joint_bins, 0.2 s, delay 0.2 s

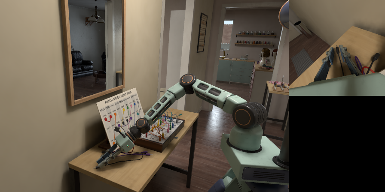R joints 52 75 53 99 -5 -6 111, 706 0 832, 70 41 -59, 51 -86 0, 24. Torso joints 361. Base. Camera 430 883 1450, 8 -96 -28, -100 -9 3

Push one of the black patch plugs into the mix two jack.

128 129 128 127 128 128 127 44 128 128 128 128
